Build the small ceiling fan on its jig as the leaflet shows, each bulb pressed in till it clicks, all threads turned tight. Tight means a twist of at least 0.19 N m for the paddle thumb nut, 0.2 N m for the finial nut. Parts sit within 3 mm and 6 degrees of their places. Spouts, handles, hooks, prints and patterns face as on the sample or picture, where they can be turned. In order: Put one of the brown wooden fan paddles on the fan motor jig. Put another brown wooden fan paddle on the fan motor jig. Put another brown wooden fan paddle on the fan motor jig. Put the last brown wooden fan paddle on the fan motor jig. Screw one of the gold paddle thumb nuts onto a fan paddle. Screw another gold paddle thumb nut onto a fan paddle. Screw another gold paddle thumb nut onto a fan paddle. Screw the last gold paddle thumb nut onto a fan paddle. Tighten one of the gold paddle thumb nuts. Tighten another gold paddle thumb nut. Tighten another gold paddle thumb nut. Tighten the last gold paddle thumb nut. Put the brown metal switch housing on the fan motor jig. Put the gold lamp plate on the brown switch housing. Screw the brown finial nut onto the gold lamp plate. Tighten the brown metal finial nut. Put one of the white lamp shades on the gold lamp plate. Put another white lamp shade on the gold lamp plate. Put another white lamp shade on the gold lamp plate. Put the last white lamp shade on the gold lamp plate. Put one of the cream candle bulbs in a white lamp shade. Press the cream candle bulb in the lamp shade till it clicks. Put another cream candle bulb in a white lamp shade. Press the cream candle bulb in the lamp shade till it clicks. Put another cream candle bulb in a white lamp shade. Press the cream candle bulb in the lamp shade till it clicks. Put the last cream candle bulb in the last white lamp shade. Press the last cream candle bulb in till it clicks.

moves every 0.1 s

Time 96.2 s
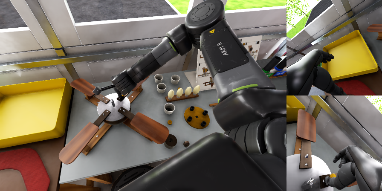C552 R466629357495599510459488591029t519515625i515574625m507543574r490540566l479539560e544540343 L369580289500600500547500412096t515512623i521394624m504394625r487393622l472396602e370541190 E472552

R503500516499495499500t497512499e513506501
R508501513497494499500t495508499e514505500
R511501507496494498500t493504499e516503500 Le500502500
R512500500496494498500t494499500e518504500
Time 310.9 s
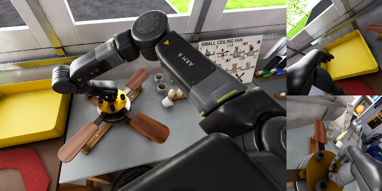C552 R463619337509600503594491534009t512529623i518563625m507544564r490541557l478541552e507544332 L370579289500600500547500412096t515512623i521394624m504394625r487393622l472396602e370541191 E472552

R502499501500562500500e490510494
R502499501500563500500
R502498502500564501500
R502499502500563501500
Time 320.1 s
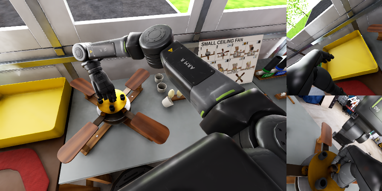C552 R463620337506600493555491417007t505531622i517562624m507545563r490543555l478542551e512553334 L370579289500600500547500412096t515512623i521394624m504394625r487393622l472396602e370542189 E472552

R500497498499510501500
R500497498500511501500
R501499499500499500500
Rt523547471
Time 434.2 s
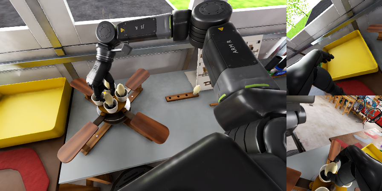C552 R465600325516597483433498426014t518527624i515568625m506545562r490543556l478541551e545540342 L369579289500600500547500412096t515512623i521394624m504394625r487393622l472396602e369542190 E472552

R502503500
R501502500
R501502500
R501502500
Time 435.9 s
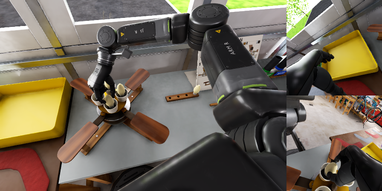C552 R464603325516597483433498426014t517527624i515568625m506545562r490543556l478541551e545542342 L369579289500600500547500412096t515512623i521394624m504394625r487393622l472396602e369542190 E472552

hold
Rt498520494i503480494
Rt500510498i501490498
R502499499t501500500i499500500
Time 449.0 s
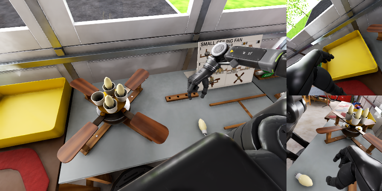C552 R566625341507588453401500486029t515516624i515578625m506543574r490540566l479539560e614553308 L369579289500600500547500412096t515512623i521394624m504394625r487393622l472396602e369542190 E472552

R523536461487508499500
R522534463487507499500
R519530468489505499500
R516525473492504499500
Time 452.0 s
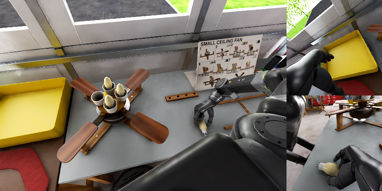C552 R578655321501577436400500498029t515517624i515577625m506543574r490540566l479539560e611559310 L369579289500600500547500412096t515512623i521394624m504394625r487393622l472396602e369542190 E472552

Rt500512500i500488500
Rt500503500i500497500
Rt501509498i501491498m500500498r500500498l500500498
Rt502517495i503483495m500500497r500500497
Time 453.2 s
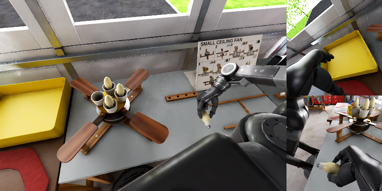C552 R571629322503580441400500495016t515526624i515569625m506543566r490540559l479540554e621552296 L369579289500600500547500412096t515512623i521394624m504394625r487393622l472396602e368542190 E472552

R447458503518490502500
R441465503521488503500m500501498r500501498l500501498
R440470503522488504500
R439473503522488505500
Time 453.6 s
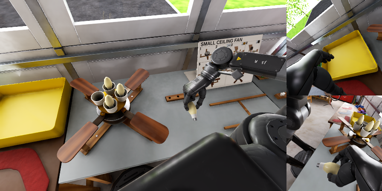C552 R550615324508594465402501480016t515526624i515569625m506544564r490541557l478541551e621551295 L369579289500600500547500412096t515512623i521394624m504394625r487393622l472396602e369542190 E472552

R438475503522488506500t503522493m500501499r499501499
R439476504521488507500
R440476504521488508500
R440476504521489509500
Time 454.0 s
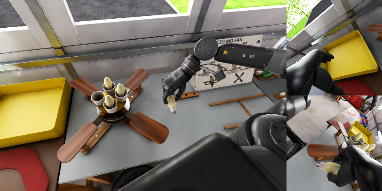C552 R526606326503600495407501464016t515526624i515569625m506545563r490542556l478541551e615552307 L369579289500600500547500412096t515512623i521394624m504394625r487393622l472396602e369542190 E472552

R440476503521489510500e474495535
R440477503520488511500e470492536
R441477503520488511500
R442478504519488512500
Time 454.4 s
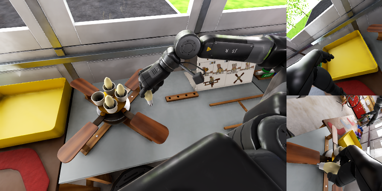C552 R502597328488597522413501450016t515526624i515569625m506545563r490542556l478541551e603549321 L369580289500600500547500412096t515512623i521394624m504394625r487393622l472396602e369542190 E472552

R442477504519488513500
R441477505519488514500
R442478505518488515500
R442480505517488515500e461497522
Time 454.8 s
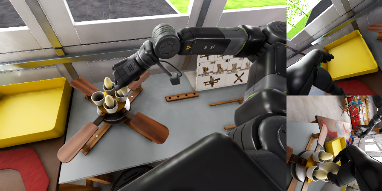C552 R478588331466584541423500436016t516526624i515569625m506545563r490542556l478541551e588548332 L369579289500600500547500412096t515512623i521394624m504394625r487393622l472396602e369542190 E472552

R442484506516489515500t501521494i503478493r500501500e461500520
R442493506513491513500e456502519 Le500501500
R446505506509494509500
R462520505505497505500
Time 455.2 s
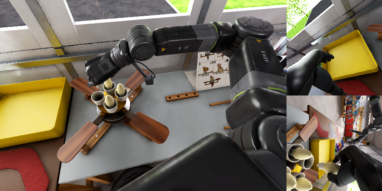C552 R454583333447569550432500427017t515526624i515569625m506545563r490543556l478541551e571548339 L369579289500600500547500412096t515512623i521394624m504394625r487393622l472396602e369541190 E472552

R482533503
R497534502
R502525501
R503514500
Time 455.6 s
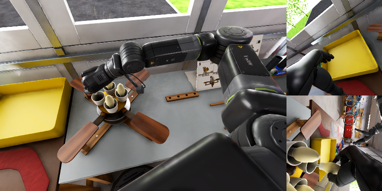C552 R449595333446567550432500427017t515526624i515569625m506545563r490543556l478541551e567555340 L369579289500600500547500412096t515512623i521394624m504394625r487393622l472396602e369541190 E472552

hold
hold
hold
hold
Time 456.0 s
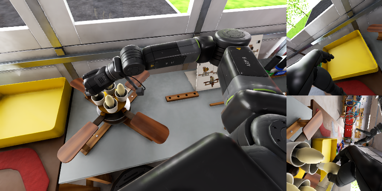C552 R449597333446567550432500427017t515526624i515569625m506545563r490543556l478541551e567556341 L369579289500600500547500412096t515512623i521394624m504394625r487393622l472396602e369542190 E472552

hold
hold
R503499500
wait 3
R502500500
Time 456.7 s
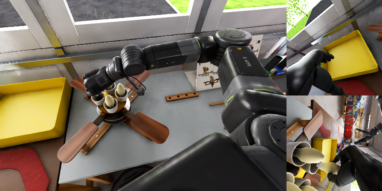C552 R450597333446567550432500427017t515526624i515569625m506545563r490543556l478541551e567556340 L369579289500600500547500412096t515512623i521394624m504394625r487393622l472396602e369542190 E472552

R502502500
R502504500499500500500
R502505500499500499500
R502505500499500499500e498498500
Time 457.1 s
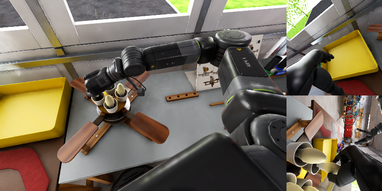C552 R450598334446568550432500427017t515526624i515569625m506545563r490543556l478541551e567557340 L369579289500600500547500412096t515512623i521394624m504394625r487393622l472396602e369542190 E472552

R501505500499500499500
R501504500
R501505500499500499500
R501504500
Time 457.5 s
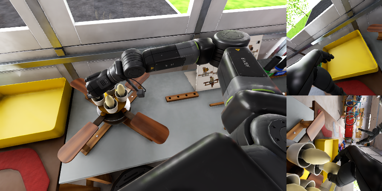C552 R450601334447569549432500427017t515526624i515569625m506545563r490543556l478541551e567557340 L369580289500600500547500412096t515512623i521394624m504394625r487393622l472396602e369542190 E472552

R502504501499500499500
R502505500
R502505500499500499500
R501504500
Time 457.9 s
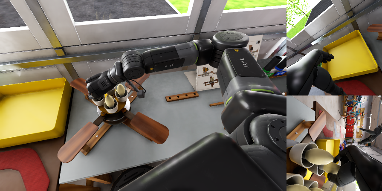C552 R450603334448571548432500427017t515526624i515569625m506545563r490543556l478541551e567558340 L369580289500600500547500412096t515512623i521394624m504394625r487393622l472396602e369542190 E472552

R501503500
R501502500
R501502499
R501502499
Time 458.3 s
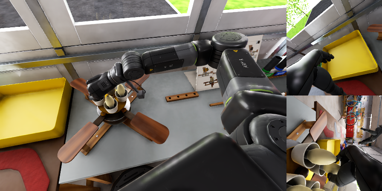C552 R450605334448571548432500427017t515526624i515569625m506545563r490543556l478541551e566559340 L369580289500600500547500412096t515512623i521394624m504394625r487393622l472396602e369542190 E472552

R501503499
R501503500
R502504500
R502504500
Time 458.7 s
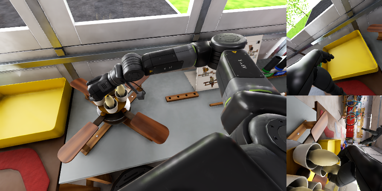C552 R450606334448571548432500427017t515526624i515569625m506545563r490543556l478541551e566560340 L369580289500600500547500412096t515512623i521394624m504394625r487393622l472396602e369542190 E472552

R502503500
R501502500
hold
hold
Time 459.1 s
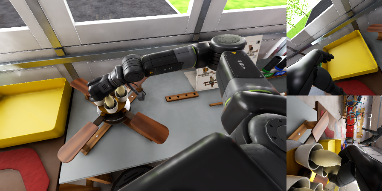C552 R450607334448571548432500427017t514526624i515569625m506545563r490543556l478541551e566561340 L369580289500600500547500412096t515512623i521394624m504394625r487393622l472396602e369542190 E472552

R501499500
hold
hold
hold
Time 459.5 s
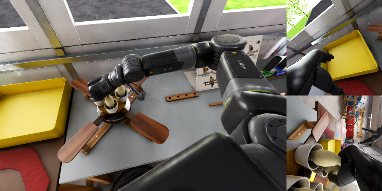C552 R450607334448571548432500427017t514526624i515569625m506545563r490543556l478541551e566561340 L369580289500600500547500412096t515512623i521394624m504394625r487393622l472396602e369542190 E472552

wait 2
Rt502512497i502488497
Rt500501500i500499500
Rt500499500i500501500
R501499501t500499500i500501500
Rt500498500i500502500
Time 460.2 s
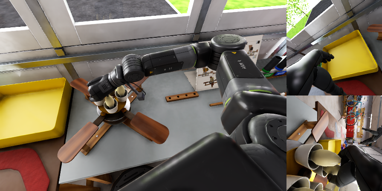C552 R450607334448571548432500427020t514523624i515571625m506545563r490543556l478541551e566560340 L369580289500600500547500412096t515512623i521394624m504394625r487393622l472396602e369542190 E472552

Rt500498500i500502500
Rt500494500i500505500m500499504r500499502l500499502
Rt501496500i500503500m500499506r500499504l501498505
R501499499m500500506l500499504
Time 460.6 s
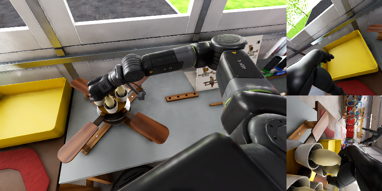C552 R450607334448571548432500427026t514519624i515575625m506544567r490542559l478540554e566560340 L369580289500600500547500412096t515512623i521394624m504394625r487393622l472396602e369542190 E472552

Rm500500506r500499506
Rm500500505l500500502
Rm500499504r500499504
R501495500499500499500r500499503
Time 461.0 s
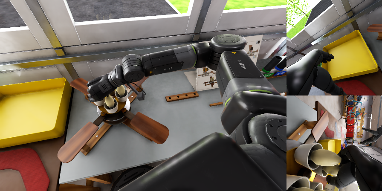C552 R450607334448571548432500427026t515519624i515575625m506544573r490541564l478540557e566560340 L369580289500600500547500412096t515512623i521394624m504394625r487393622l472396602e369542190 E472552

R502487500497500498500r500500502l500500502
R502483500493500493500m500500501r500500501
R503486500487500486500
R503491500482500480500l501500501
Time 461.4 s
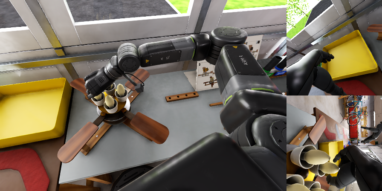C552 R451602334458582539432500427026t515518624i515575625m506543574r490540566l478540558e564555341 L369580289500600500547500412096t515512623i521394624m504394625r487393622l472396602e369542190 E472552

R503494500479500478500
R503497499478500477500
R503499499478500476500l500499501
R503499500478500476500
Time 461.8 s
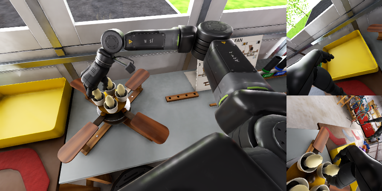C552 R453602333488599511432500427026t515518624i515575625m506543574r490540566l479539559e552552343 L369580289500600500547500412096t515512623i521394624m504394625r487393622l472396602e369542190 E472552

R503500500479500477500l500500501
R504501499480500479500
R505502499483500482500
R504501499489500487500
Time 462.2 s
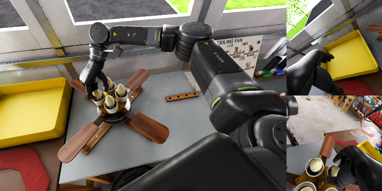C552 R455603332514598486432499427026t515518624i515575625m506543574r490540566l478539560e539553342 L369580289500600500547500412096t515512623i521394624m504394625r487393622l472396602e370542190 E472552

R503501499495500494500
hold
hold
hold
hold
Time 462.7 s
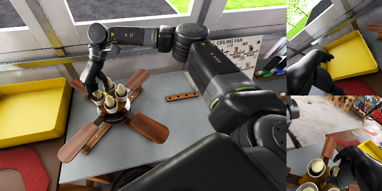C552 R456603331518597483432500427026t515518624i515575625m506543574r490540566l478539560e536553342 L369580289500600500547500412096t515512623i521394624m504394625r487393622l472396602e369542190 E472552

R501501500
R501504500
R502506500
R502507500
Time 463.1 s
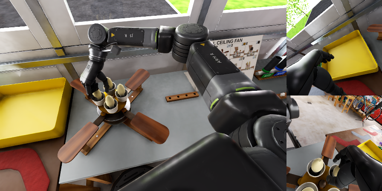C552 R455604331517597484432500427026t515518624i515575625m506543574r490540565l478539560e536554342 L369580289500600500547500412096t515512623i521394624m504394625r487393622l472396602e369542190 E472552

R502508500500500499500r500500501
R502510500
R502513500r500500502
R503515500m500501502r500500503
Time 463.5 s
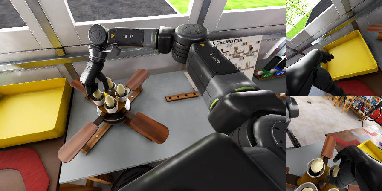C552 R455605332516597484432499427026t515518624i515575625m506543572r490540564l478539560e536554343 L369580289500600500547500412096t515512623i521394624m504394625r487393622l472396602e369542191 E472552

R504516501m499501503
R504518501m499501504
R504520501m499501505r500500505
R500500502500500500500
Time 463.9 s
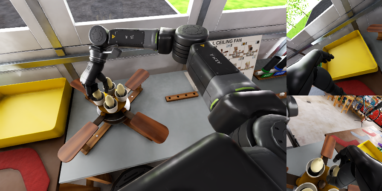C552 R454605332514598485432499427026t515518624i515575625m506543571r490540563l478539560e536555343 L369580290500600500547500412096t515512623i521394624m504394625r487393622l472396602e369542191 E472552

Rr500500506
Rm500502505r500500505
Rr500500501
Rr500500499
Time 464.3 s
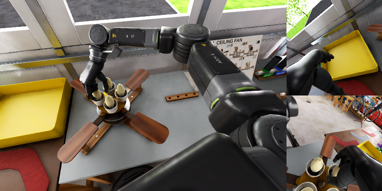C552 R454604332514598485432498427026t515518624i515576625m506543575r490540568l478539560e536554342 L369580289500600500547500412096t515512623i521394624m504394625r487393622l472396602e369542190 E472552

hold
R500502500
R500499500r500500499
R500495501m500501502
R500491501
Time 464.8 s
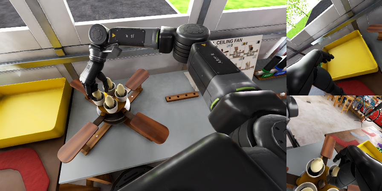C552 R455604331514598485432499427026t515518624i515576625m506544576r490540566l478539560e536554342 L369580289500600500547500412096t515512623i521394624m504394625r487393622l472396602e369542190 E472552

R500490500
R501493499m500500499
Rm500500498
Rm500499498
